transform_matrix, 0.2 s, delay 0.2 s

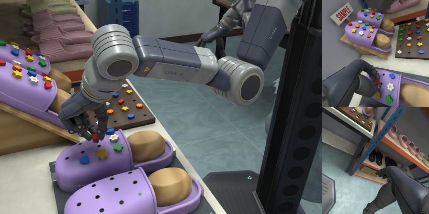R 139 -287 12, 0 0 -100, 100 0 0, 96, tips 15 -12 123, 21 106 124, 4 106 125, -13 107 122, -28 104 102. L 539 345 113, -15 -5 -99, -85 52 10, 9, tips 15 -34 124, 24 -57 125, 7 -59 125, -10 -42 56, -22 -42 51. Base. Camera 456 934 523, -8 -86 -51, -100 9 1
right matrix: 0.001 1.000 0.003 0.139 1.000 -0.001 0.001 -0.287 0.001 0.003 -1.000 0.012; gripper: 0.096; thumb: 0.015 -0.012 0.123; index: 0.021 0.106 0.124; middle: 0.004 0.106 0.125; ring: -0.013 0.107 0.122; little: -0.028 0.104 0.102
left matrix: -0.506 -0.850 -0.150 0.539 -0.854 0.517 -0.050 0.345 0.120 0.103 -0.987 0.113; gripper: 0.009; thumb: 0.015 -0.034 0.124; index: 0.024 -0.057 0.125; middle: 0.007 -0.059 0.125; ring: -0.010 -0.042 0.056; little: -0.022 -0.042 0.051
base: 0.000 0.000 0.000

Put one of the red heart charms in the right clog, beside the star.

right matrix: 0.001 1.000 0.002 0.139 1.000 -0.001 0.000 -0.287 0.000 0.002 -1.000 0.012
left matrix: -0.493 -0.857 -0.150 0.537 -0.862 0.504 -0.048 0.345 0.117 0.106 -0.987 0.101; gripper: 0.000; thumb: 0.016 -0.039 0.123; index: 0.024 -0.055 0.124; middle: 0.005 -0.056 0.124; ring: -0.010 -0.043 0.056; little: -0.021 -0.041 0.052
